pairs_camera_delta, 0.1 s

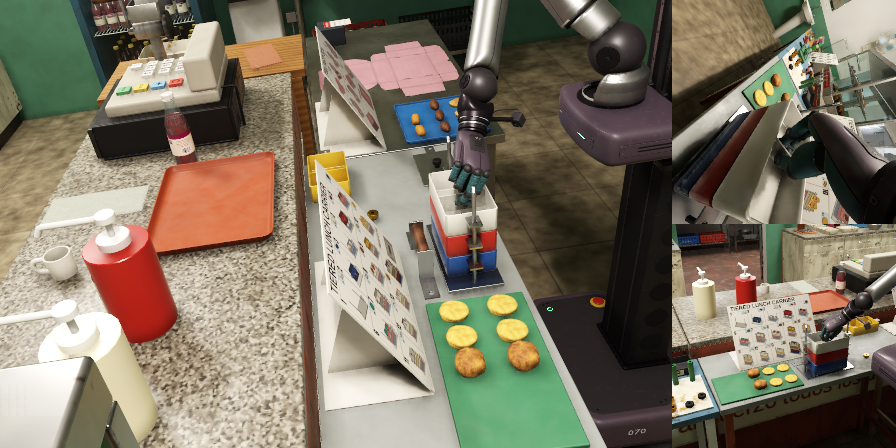R 262 -51 1294, -29 84 46, 11 51 -85, 0, tips 16 39 124, 24 51 125, 6 51 125, -10 43 56, -22 42 51. Base. Camera 872, -13 -82 -56

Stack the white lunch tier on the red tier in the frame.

position x=+1 y=+4 z=+3 rotation rx=+0.0 ry=-0.4 rz=+0.5 grip=+1 thumb thumb_x=+4 thumb_y=+31 thumb_z=-16 index index_x=-5 index_y=-17 index_z=-8 middle middle_x=-2 middle_y=-15 middle_z=-9 ring ring_x=+0 ring_y=+0 ring_z=+0 little little_x=+0 little_y=+0 little_z=+0 | base forward=+0 left=+0 turn_left=+0.0
